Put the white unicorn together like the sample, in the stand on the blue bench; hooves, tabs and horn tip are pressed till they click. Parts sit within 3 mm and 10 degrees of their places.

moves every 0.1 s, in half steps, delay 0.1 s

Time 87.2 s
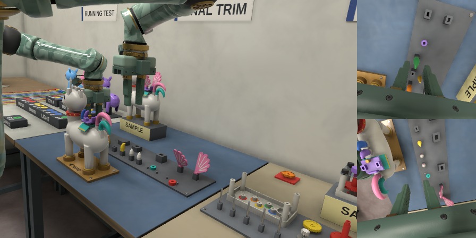C515 R479545433499600500567500574028e509473369 L432572482500600500568500573028e360507484

R549520491
R527510495
R512504498
hold
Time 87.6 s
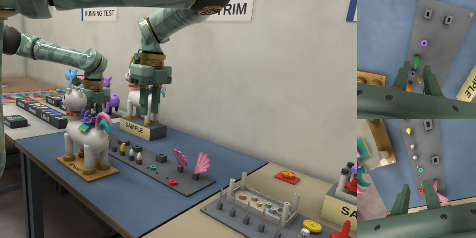C515 R485548432500600500567500574028e511475366 L432572482500600500568500574028e360507484

hold
hold
L500520500
L500538500
L498542498
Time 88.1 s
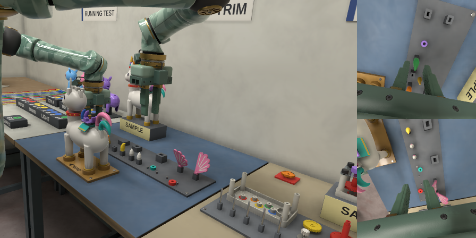C515 R485548432500600500567500574028e511475366 L432576482500600500568500574028e360509483

L500530500
L500516498
hold
hold
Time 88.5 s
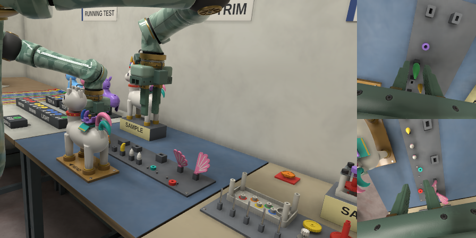C515 R485548432500600500567500574028e511475366 L432581482500600500568500574028e361511482

hold
L500500500500500500472
hold
hold
hold
